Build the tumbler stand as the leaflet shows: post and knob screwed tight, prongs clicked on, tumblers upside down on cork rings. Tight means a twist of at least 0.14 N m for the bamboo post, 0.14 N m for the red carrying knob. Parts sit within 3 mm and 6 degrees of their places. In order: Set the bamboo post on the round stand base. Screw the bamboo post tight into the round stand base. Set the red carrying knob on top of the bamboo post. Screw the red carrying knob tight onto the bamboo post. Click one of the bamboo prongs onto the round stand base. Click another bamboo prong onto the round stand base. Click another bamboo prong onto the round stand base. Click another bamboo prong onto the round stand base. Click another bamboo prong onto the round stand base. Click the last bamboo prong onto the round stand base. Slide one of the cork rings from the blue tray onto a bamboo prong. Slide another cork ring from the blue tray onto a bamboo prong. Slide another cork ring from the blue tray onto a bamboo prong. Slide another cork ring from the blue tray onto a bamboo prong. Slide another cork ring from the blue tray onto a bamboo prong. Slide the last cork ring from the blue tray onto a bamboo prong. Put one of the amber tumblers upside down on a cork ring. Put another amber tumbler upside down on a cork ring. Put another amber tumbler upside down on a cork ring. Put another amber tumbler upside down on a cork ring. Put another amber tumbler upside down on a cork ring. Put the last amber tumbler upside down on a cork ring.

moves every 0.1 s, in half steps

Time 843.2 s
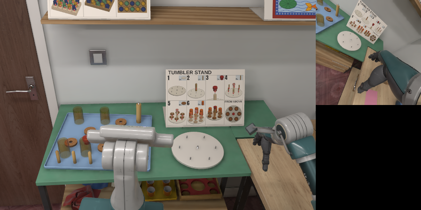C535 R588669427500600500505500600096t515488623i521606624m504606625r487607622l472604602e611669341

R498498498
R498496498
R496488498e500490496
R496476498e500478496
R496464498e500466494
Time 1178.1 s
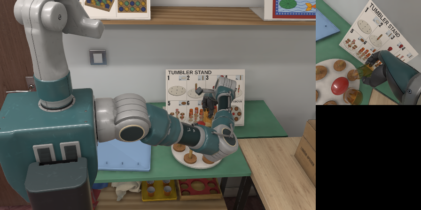C535 R563700530500600500485500599040t514518624i523573626m506573625r490543556l478542551e551659427

R497498497
hold
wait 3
R497516497
R497534499
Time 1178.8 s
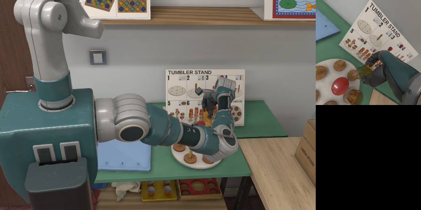C535 R563701531500600500485500599040t514518624i523573626m506573625r490543556l478542551e550660427

R496550499
R497554499
R497556497
R499550496
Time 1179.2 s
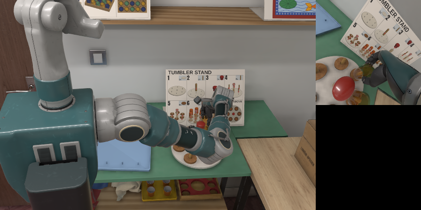C535 R563713531500600500485500599040t514518624i523573626m506573625r490543556l478542551e547664428

R497538497
R499524496t502516497i499491498
hold
R496502495
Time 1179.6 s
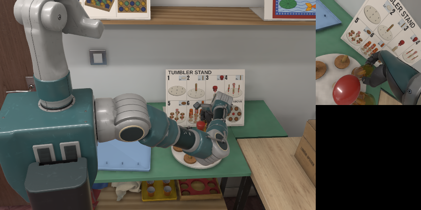C535 R563718531500600500485500599040t514518624i523572625m506573625r490543556l478542551e545665428

hold
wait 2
Rt501509499i500496499m500496499
Rt500501500i500500501m500499500
R497500497t500499500i500501500m500501500
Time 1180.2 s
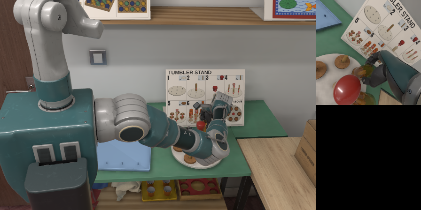C535 R563718531500600501485500599042t514516624i524573626m506574625r490543556l478542551e545666428

R497496497t500498500i500502500m500502500
R496476495t500498500m500502500
R494452496t500498500i500503500m500503500
R481430500t501493500i500509500m500509500r500499504l500499503
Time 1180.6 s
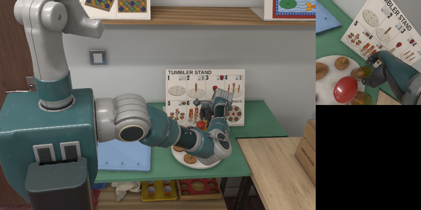C535 R562713531500600500485500599047t514514624i524576626m506577625r490543556l478542551e547664427

R458426506t501494500i500509500
R421450515t501496500r500498507l501498506
R390484524
R372504528498498501500r500500503l500500503
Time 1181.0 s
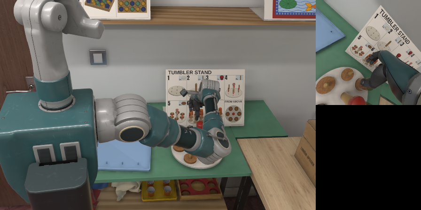C535 R545705535500600500485500599060t514509624i524584626m506584625r490541563l479539557e546664429

R368506529r500500502l500500502
R370506527500498500500r500500502l500500502
R371506524r500499503
R371506526502498499500r500500502
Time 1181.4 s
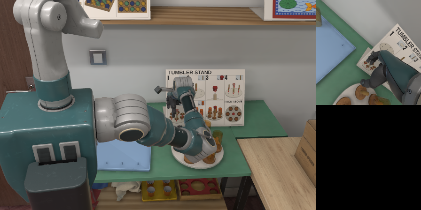C535 R518706541500600500483500599060t515509624i524584626m506584625r490540566l478539559e537670436

R371506526r500500501
R371506526
R371504526500498500500
R371506526
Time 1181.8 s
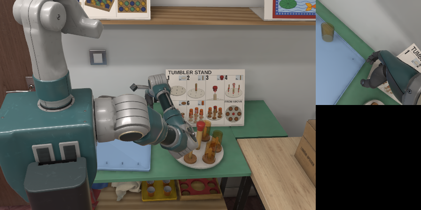C535 R491708547500600500482500598060t515509624i524584626m506584625r490541566l478540559e524675445

R372506528
R372506528502498499500
R371504526
R371506526
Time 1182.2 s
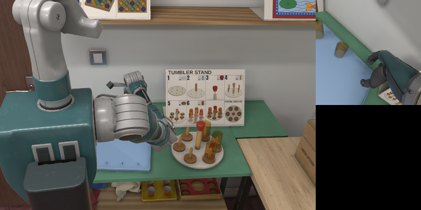C535 R465709554500600500481500598060t515509624i524584626m506584625r490541566l478540559e506676454

R371506526502498499500
R373506526
R382506525
R412516516
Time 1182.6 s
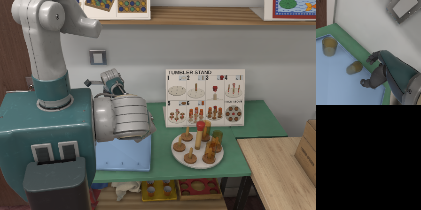C535 R440711560500600500480500598060t515509624i524584626m506584625r490541566l478540559e487673462

R446524509
R477520502
hold
hold
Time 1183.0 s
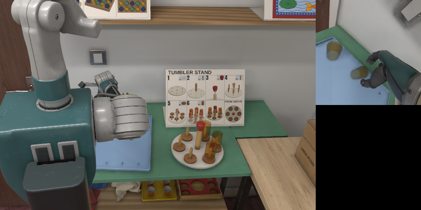C535 R435714561500600500480500598060t515509624i524584626m506584625r490541566l478540559e481671463

R499498496500498500500
hold
hold
hold
R501522496
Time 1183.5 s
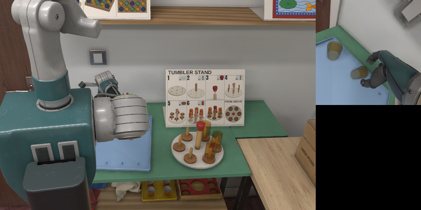C535 R435714561500600500479500598060t515509624i524584626m506584625r490541566l478540559e481671464

R502542495
R501546496
R499530496
R499516496
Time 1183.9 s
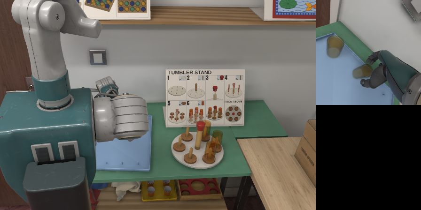C535 R436722560500600500479500598060t515509624i524584626m506584625r490541566l478540559e480672463

hold
hold
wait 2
Rt500505500i500496500m501495500
R499500498
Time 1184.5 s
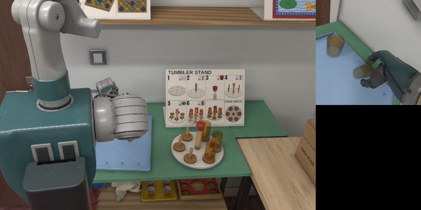C535 R436723560500600500479500598059t515510624i524583626m506583625r490541566l478540559e480672462

Rt500505500i500495500m500495500
Rt500504500i500495500m500495500
Rt500504500i500495500m500495500
Rt500504500i500495500m500495500
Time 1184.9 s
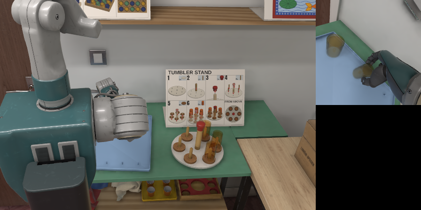C535 R436723561500600500479500598046t515515624i524577626m506576625r490541566l478540559e480672463

Rt500504500i500495500m500495500
Rt500499500i500494500m500495500
Rt500501500i500499500m500499500
R499498496t501507499i500497499m500498499r500500499
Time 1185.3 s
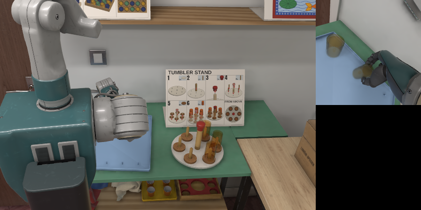C535 R436723561500600500479500598043t515515625i524573626m506572626r490541566l478540559e480672463

R499492496t501515498i499496499m500496498r500500497l501500498
R499482496t502518497i499493499m500493498
R499468496t501516497r500500497l501500497
R499458496t501516497i499490498m500491498r500500497
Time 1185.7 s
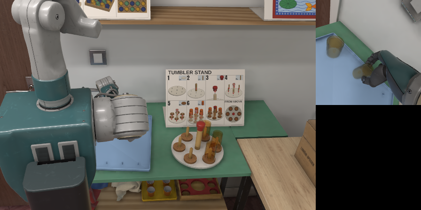C535 R436720560500600500479500598040t515518624i524574626m507573625r490541563l479540557e480672463

R499460496l500500498
R497470499r500500497l500500498
R497482499l500500498
hold
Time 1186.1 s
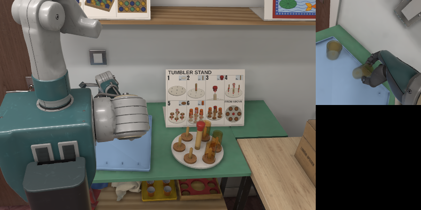C535 R436714560500600500479500598040t515518624i524573625m507572625r490540560l479540554e481671463

Ri499491498r500501497l500501498
R499498496
R502496493
R523482481500502500500r499501498l500501498
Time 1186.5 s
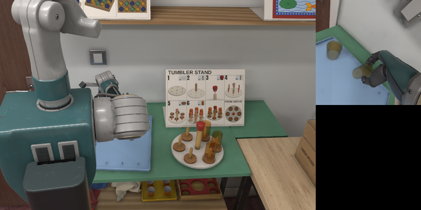C535 R436714560500600500479500598040t515518624i524573625m507572625r490541557l479541552e482672463

R547470466500504500500
R581468446500506500500
R603476430
R615480423500504500500
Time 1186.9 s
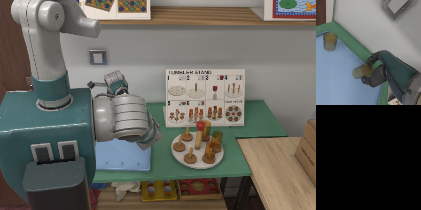C535 R451709551500600501483500598040t515518624i524573625m507572625r490542556l478541551e496678455

R617482423498504501500e607518437
R615484423498506501500e605508436
R615484423
R615484423497504499500
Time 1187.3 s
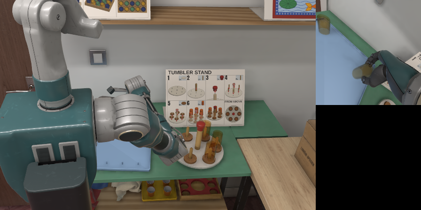C535 R475706535500600501486499599040t515518624i524573625m507572625r490542556l478541551e518681441

R617482423497506499500
R617482423498506501500
R617482423498506501500
R618484425
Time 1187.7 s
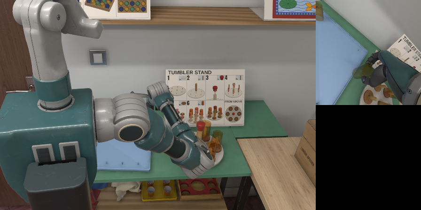C535 R500702520500600500490500599040t515518624i524573625m507572625r490542556l478541551e537677423

R616484425499504498500
R616482425500506500500e556462402
R615482423500506500500e538470402
R613484424e524476405
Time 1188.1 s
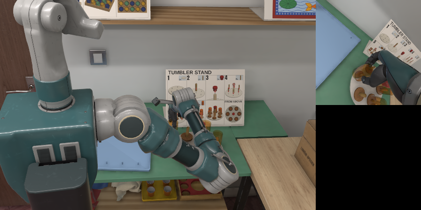C535 R524699505500600501493499600040t515518624i524573625m507572625r490542556l478541551e549669403

R606488429497504499500
R583502445
R555514464500504500500t500517497r500501500
R526514482
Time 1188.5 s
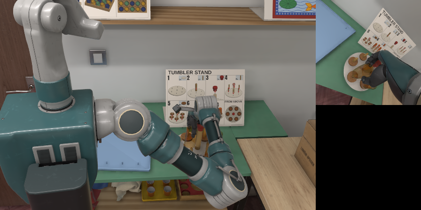C535 R542699493500600500495500600040t515518624i524573625m507572625r490542556l478541551e550667389

hold
R497500499
hold
hold
hold
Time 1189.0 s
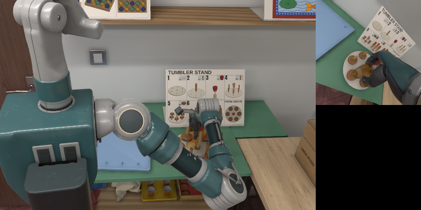C535 R543700493500600500496500600040t515518624i524573625m507572625r490543556l478541551e549668387

hold
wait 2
R495516498
R494534496
R494550496
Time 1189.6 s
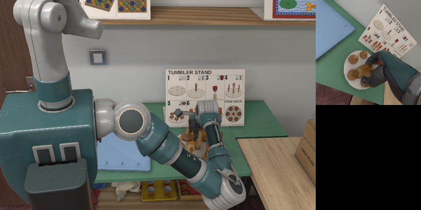C535 R543704492500600500496500600040t515518624i524573625m507572625r490543556l478541551e548669387

R497556497
R497556497
R497550497
R497536499
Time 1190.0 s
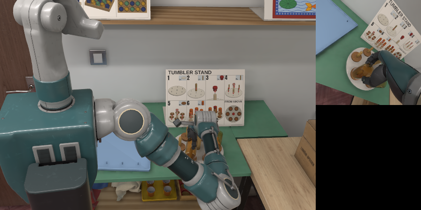C535 R543715492500600500496500600040t514518624i524573625m507572625r490543556l478541551e545672386

R497524499
hold
hold
R499500498
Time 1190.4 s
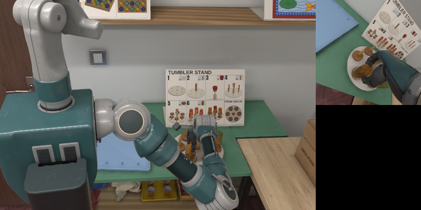C535 R543718492500600500496500600040t515518624i524573625m507572625r490543556l478541551e545673385

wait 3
R497496499
R497492499
R499492503
R501494504
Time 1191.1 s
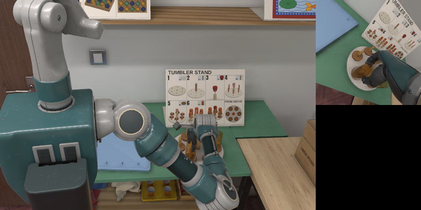C535 R543717492500600500496500600040t514518624i524573625m507572625r490543556l478541551e545673386

R499502503
R498506501
hold
hold
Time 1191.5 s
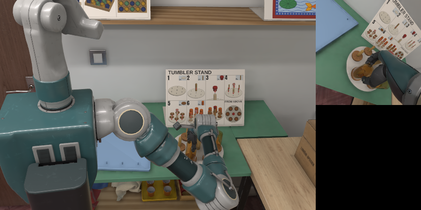C535 R543718493500600500496500600040t514518624i524573625m507572625r490543556l478541551e545673386

hold
hold
Rt502517497m499492497
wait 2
Rt500509499i500496499m500496499
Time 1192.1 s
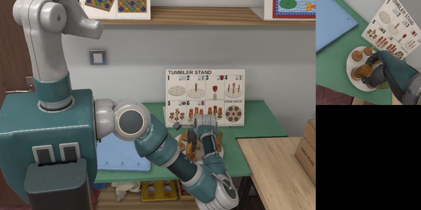C535 R543718493500600500496500600039t515518624i524573625m506572625r490543556l478541551e545673386

Rt499500500i501500500m501500500
Rt499499500i500501500m501501500
R497494499t499499500i500502500m500502500
R497474499t500498500i499502500m500502500
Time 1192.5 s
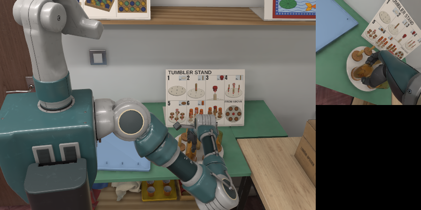C535 R543718493500600500496500600043t515516624i524574625m507574625r490543556l478541551e545673386

R491454499500496500500t500498500i500503500m500503500
R453454500500486500500t500493500i500508500m500509500r500500503l500500502
R411468502500478500500t500494500i500509500m500509500r500499504l500499503
R378484503500474500500r500498507l501498506
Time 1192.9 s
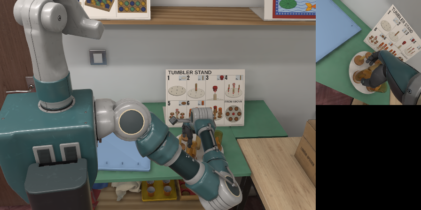C535 R534710493500600500488500599056t514510624i524582625m507582625r490542558l478541553e547671388

R365494503500474500500
R362500504498474501500r500500504l500500503
R362502504498474501500r500500502l500500502
R362500504500474500500r500500502l500500502
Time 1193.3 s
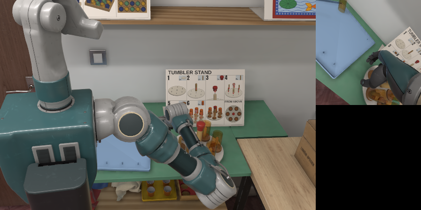C535 R506710494501600500469501595060t515509624i524584625m507584625r490541564l478540557e545674396

R361502502501472502500l501499502
R361500502501472502500t500501500r500500502e455536558
R361500502501472502500e445540560
R361500502501474502500e437538562
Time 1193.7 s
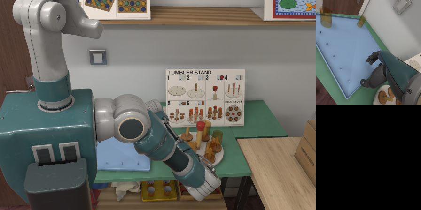C535 R478710495501600500451500587060t515509624i524584625m507584625r490541566l479539559e536682409

R363502502500474500500e433536562
R363502502500472500500e425532563
R362500500501472502500
R362500500501472502500
